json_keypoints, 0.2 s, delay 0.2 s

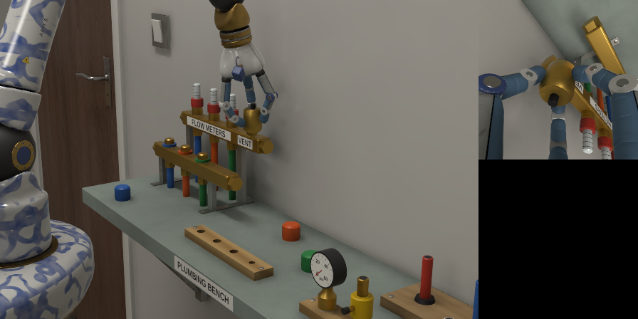R 532 -183 217, 19 -11 -97, 3 99 -11, 33, tips 0 -24 146, 22 13 146, -21 12 146. Base. Camera -685 -931 541, 81 52 -28, 54 -84 0
{"arm": {"points": [508.3, -170.1, 333.5, 530.7, -209.7, 219.4, 532.4, -157.1, 213.7], "thumb": [0.0, -24.2, 146.2], "index": [21.8, 12.9, 146.2], "middle": [-20.6, 12.1, 145.9]}, "base": [0.0, 0.0, 0.000]}

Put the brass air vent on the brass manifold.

{"arm": {"points": [556.2, -144.2, 357.0, 581.5, -173.1, 241.7, 578.8, -135.4, 238.0], "thumb": [0.0, -11.9, 141.2], "index": [6.6, 3.1, 138.8], "middle": [-6.7, 3.5, 139.1]}, "base": [0.0, -0.1, -0.001]}
